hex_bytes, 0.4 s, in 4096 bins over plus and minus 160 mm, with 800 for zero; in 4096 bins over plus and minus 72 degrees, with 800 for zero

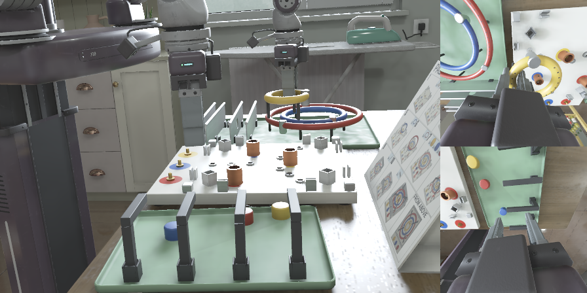R -50 182 709, 0 100 0, 2 0 -100, 50. L 160 224 1200, 1 100 0, -37 1 -93, 21. Base. Camera 383, -2 28 96, 100 7 0

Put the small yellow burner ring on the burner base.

7FE8048018008008007917F3C9987D8007FE87FFFF800800800
